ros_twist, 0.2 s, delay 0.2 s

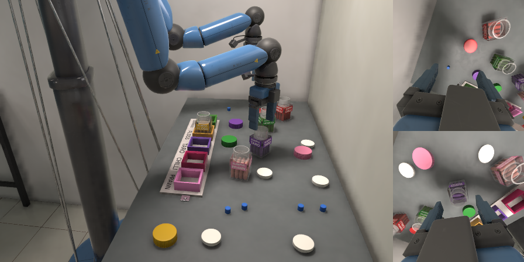R 459 -151 118, 0 1 -100, -84 -54 0, 80. L 538 184 172, 0 0 -100, 0 -100 0, 94. Base. Camera 98 -992 541, 15 88 -45, 98 -18 -2

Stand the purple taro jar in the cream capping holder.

right_twist: {linear: {x: -0.001, y: 0.003, z: -0.065}, angular: {x: 0.00, y: 0.00, z: 0.00}}
right_gripper: {position: 0.080}
left_twist: {linear: {x: 0.000, y: 0.000, z: 0.000}, angular: {x: 0.00, y: 0.00, z: 0.00}}
left_gripper: {position: 0.094}
cmd_vel: {linear: {x: 0.000, y: 0.000}, angular: {z: 0.00}}
